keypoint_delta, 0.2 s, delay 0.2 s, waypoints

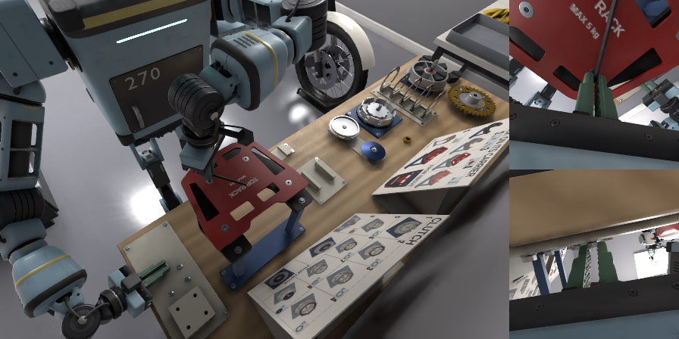R -212 754 190, 60 41 68, -75 0 66, 11. L -82 513 341, 0 100 -1, -31 -1 -95, 4. Base. Camera 771, 4 82 57, 100 -5 0

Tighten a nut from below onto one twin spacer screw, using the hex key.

R499470500493500507511500493 L500504499501500506498499497 B500500500
